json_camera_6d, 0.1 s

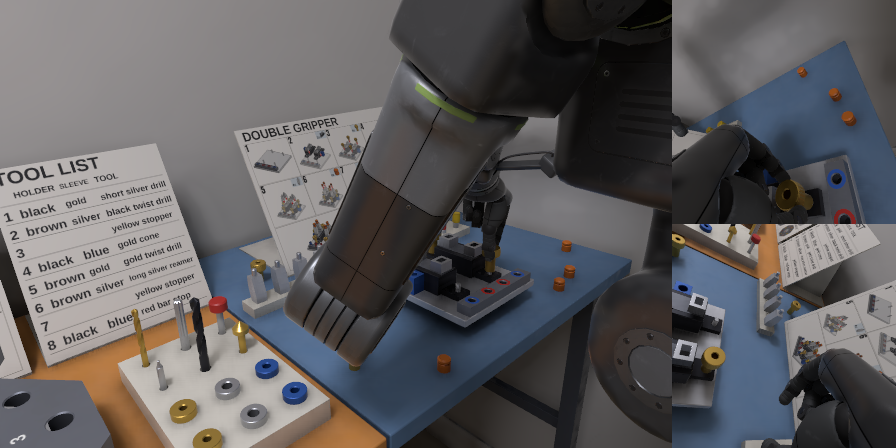R 202 -78 950, 5 93 36, -97 12 -20, 21, tips 15 22 124, 15 73 125, 6 44 74, -10 40 66, -22 39 60. L 251 38 788, 4 93 37, -51 33 -79, 13, tips 18 -28 124, 15 -67 126, 7 -44 70, -10 -42 62, -22 -41 56. Base. Camera 425, -4 -93 -36
{"right": {"position": [0.202, -0.078, 0.950], "rotation": [0.226, 0.336, -0.914, -0.973, 0.125, -0.195], "gripper": 0.021, "thumb": [0.015, 0.022, 0.124], "index": [0.015, 0.073, 0.125], "middle": [0.006, 0.044, 0.074], "ring": [-0.010, 0.040, 0.066], "little": [-0.022, 0.039, 0.060]}, "left": {"position": [0.251, 0.038, 0.788], "rotation": [0.861, 0.157, -0.483, -0.507, 0.335, -0.794], "gripper": 0.013, "thumb": [0.018, -0.028, 0.124], "index": [0.015, -0.067, 0.126], "middle": [0.007, -0.044, 0.070], "ring": [-0.010, -0.042, 0.062], "little": [-0.022, -0.041, 0.056]}, "base": [0.000, 0.000, 0.000]}

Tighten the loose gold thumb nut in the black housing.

{"right": {"position": [0.202, -0.078, 0.950], "rotation": [0.226, 0.336, -0.914, -0.973, 0.125, -0.195], "gripper": 0.021, "thumb": [0.015, 0.022, 0.124], "index": [0.015, 0.072, 0.125], "middle": [0.006, 0.044, 0.074], "ring": [-0.010, 0.040, 0.066], "little": [-0.021, 0.039, 0.060]}, "left": {"position": [0.251, 0.038, 0.788], "rotation": [0.861, 0.156, -0.484, -0.507, 0.335, -0.794], "gripper": 0.000, "thumb": [0.016, -0.047, 0.119], "index": [0.018, -0.047, 0.120], "middle": [0.007, -0.044, 0.070], "ring": [-0.010, -0.042, 0.063], "little": [-0.021, -0.041, 0.056]}, "base": [0.000, 0.000, 0.000]}
